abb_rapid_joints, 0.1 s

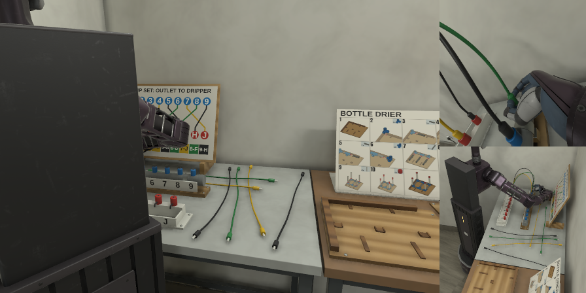R joints 29 61 -39 72 148 -71 -21, 443 -249 97, -37 88 -28, 92 39 2, 2, tips 15 29 90, 15 48 91, 6 37 53, -8 36 47, -18 35 43. Torso joints 632. Base. Camera -594 138 420, 68 -69 -27, -71 -70 -1
MoveAbsJ [28.6,60.8,-38.8,71.9,148.5,-71.3,-21.1], vmax, fine, tool0;
g_MoveTo 1.7;
Set_thumb [15.3,28.6,89.9];
Set_index [15.3,48.3,91.2];
Set_middle [5.6,37.5,52.8];
Set_ring [-8.4,36.0,46.7];
Set_little [-18.3,35.3,42.9];
Set_torso [632.2];
Set_base [0.0,0.0,0.0];

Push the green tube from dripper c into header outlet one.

MoveAbsJ [28.3,60.9,-38.9,71.9,148.5,-71.3,-21.3], vmax, fine, tool0;
g_MoveTo 0.0;
Set_thumb [16.0,43.9,82.6];
Set_index [18.9,32.8,80.6];
Set_middle [5.6,37.5,52.7];
Set_ring [-8.6,36.3,47.2];
Set_little [-17.8,34.5,42.7];
Set_base [0.2,0.1,0.0];
